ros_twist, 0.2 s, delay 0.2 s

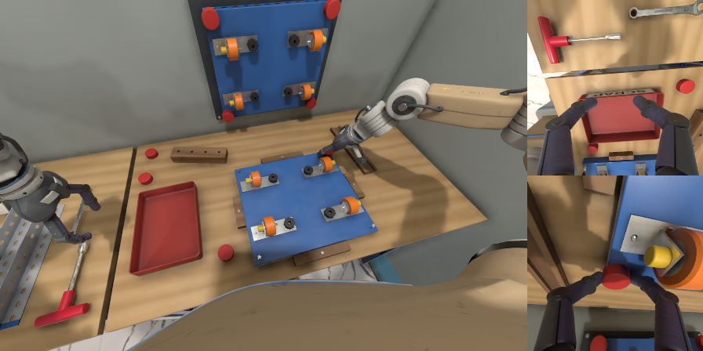R 491 -364 38, 42 10 -90, -17 98 3, 33, tips 0 -23 144, 0 26 145. L 348 322 143, 0 0 -100, 100 -3 0, 53, tips 0 35 146, 0 -35 146. Base. Camera 87 -17 553, 57 -14 -81, -25 -97 0

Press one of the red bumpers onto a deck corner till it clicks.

right_twist: {linear: {x: 0.002, y: -0.004, z: 0.039}, angular: {x: 0.00, y: 0.00, z: 0.00}}
right_gripper: {position: 0.018}
right_thumb: {thumb_x: 0.000, thumb_y: 0.000, thumb_z: 0.000}
right_index: {index_x: 0.000, index_y: 0.000, index_z: 0.000}
left_twist: {linear: {x: 0.003, y: -0.004, z: 0.000}, angular: {x: 0.01, y: 0.01, z: 0.00}}
left_gripper: {position: 0.053}
left_thumb: {thumb_x: 0.000, thumb_y: 0.000, thumb_z: 0.000}
left_index: {index_x: 0.000, index_y: 0.000, index_z: 0.000}
cmd_vel: {linear: {x: 0.000, y: 0.000}, angular: {z: 0.00}}
